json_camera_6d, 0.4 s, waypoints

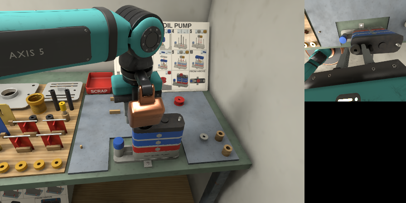R -42 40 519, -6 78 62, 96 -12 24, 35. Camera 512, 5 -78 -63
{"arm": {"position": [-0.042, 0.040, 0.519], "rotation": [-0.266, -0.615, 0.742, 0.962, -0.125, 0.242], "gripper": 0.035}}

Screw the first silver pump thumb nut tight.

{"arm": {"position": [-0.042, 0.040, 0.519], "rotation": [-0.954, -0.225, 0.200, 0.296, -0.588, 0.753], "gripper": 0.035}}
